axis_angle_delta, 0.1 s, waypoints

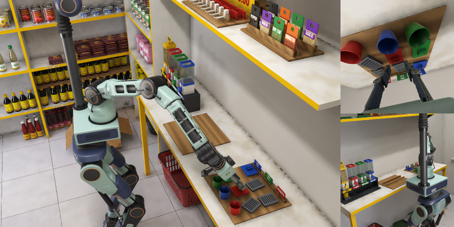R 572 -497 72, 58 8 -81, -12 99 1, 46. Base. Camera 46 -1568 1226, 17 81 -56, 97 -23 -3

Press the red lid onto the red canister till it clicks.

position: 0.1 0.0 -2.3; rotation: -0.82 -0.57 -0.06 0.5
base: 0.0 0.0 0.0
